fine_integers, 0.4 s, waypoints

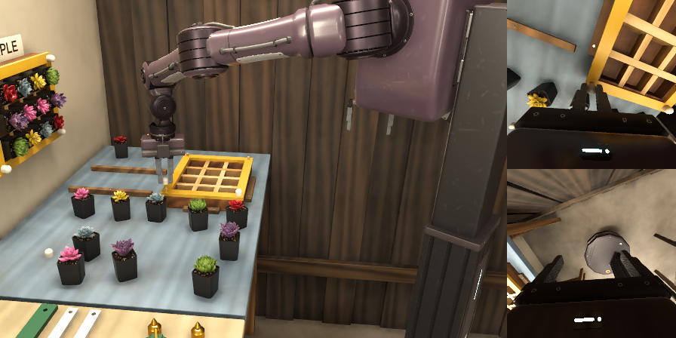R 276 -304 972, 0 0 -100, -93 -36 0, 110. L 598 243 885, 0 0 -100, -65 -76 0, 16. Base. Camera -311 974 1411, 58 -71 -40, -77 -64 2
27648,-30362,97235,25909,-17725,60,11000,59842,24313,88536,29463,-10868,-18,1644,0,0,0

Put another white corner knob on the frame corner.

27639,-30364,97245,25911,-17722,58,11000,59773,24318,88248,29460,-10875,-5,0,14,6,-2
